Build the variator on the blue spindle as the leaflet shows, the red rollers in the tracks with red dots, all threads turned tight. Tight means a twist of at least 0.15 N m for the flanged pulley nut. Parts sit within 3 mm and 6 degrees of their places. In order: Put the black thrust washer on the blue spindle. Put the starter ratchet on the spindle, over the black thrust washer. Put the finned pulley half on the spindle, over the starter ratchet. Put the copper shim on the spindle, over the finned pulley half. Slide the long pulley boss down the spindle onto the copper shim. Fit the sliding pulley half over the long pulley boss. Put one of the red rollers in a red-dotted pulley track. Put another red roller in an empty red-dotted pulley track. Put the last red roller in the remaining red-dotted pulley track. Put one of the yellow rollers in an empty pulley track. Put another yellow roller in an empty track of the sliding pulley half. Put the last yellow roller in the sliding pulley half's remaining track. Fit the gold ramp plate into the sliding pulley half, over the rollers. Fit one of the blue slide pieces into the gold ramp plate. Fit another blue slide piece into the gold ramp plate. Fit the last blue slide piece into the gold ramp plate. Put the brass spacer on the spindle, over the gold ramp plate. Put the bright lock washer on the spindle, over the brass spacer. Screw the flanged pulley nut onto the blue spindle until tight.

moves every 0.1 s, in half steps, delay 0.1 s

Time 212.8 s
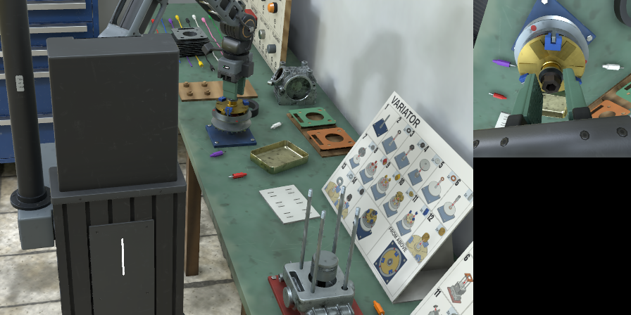C530 R509705687500600500540500592028e466606634

R500500500500396500500
R500500500500396500500
R500500500501394502500
R500500500501394502500
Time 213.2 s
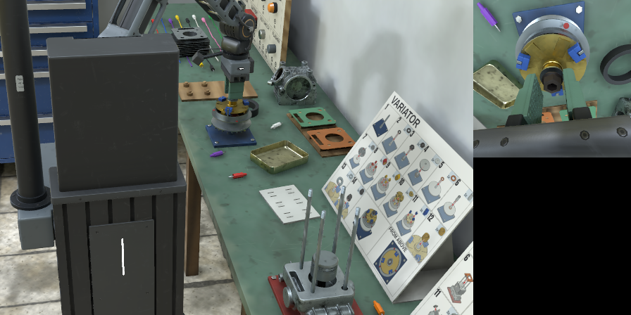C530 R509705687500600500462500592028e466606634

R500500500500396500500
R500500500500396500500
R500500500500396500500
R500500500500396500500
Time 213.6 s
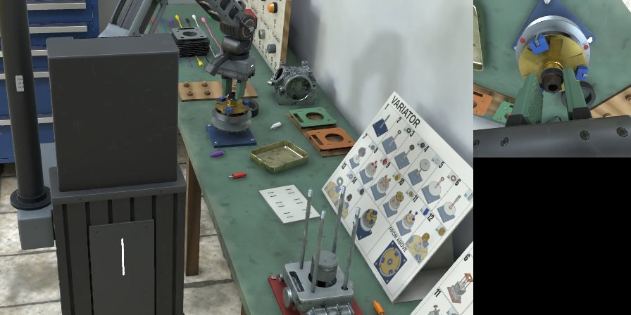C530 R509705687500600500407500536028e466606634

R498500501500396500500
R500500500500396500500
R500500500500394500500
R500500500501394502500
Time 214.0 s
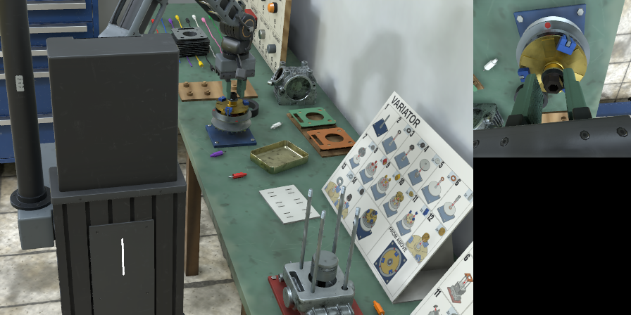C530 R509705687500600500409500458028e466606634

R500500500501396502500
R500500500500396500500
R500500500500396500500
R500500500500402500500
